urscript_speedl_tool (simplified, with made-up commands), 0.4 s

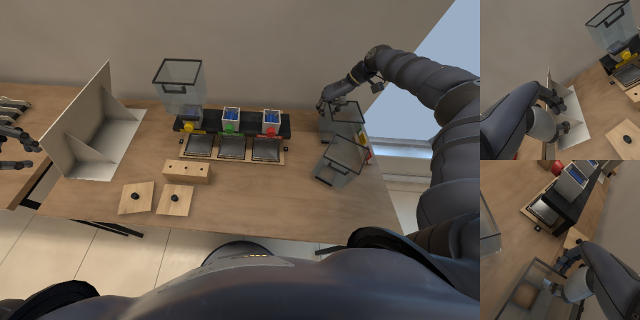R 362 513 542, 21 98 -1, -97 21 9, 22, tips 15 28 125, 24 65 126, 6 65 126, -10 40 66, -22 39 60. L -462 324 211, 0 97 26, -1 26 -97, 18, tips 15 -30 124, 23 -63 125, 6 -64 125, -10 -40 66, -21 -39 60. Base. Camera 1406, 0 85 52, 100 0 0

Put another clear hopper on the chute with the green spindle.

right: speedl(in_tool([0.000, 0.000, 0.000, 0.00, 0.00, 0.00]), a=5)
right: rq_move(245)
right: set_thumb([0.000, 0.016, 0.000])
right: set_index([0.000, -0.020, 0.000])
right: set_middle([0.000, -0.019, 0.000])
right: set_ring([0.000, 0.000, 0.000])
right: set_little([0.000, 0.000, 0.000])
left: speedl(in_tool([0.000, 0.000, 0.000, 0.00, 0.00, 0.00]), a=5)
left: rq_move(207)
left: set_thumb([0.000, 0.000, 0.000])
left: set_index([0.000, 0.000, 0.000])
left: set_middle([0.000, 0.000, 0.000])
left: set_ring([0.000, 0.000, 0.000])
left: set_little([0.000, 0.000, 0.000])
set_base([0.000, 0.000, 0.000])
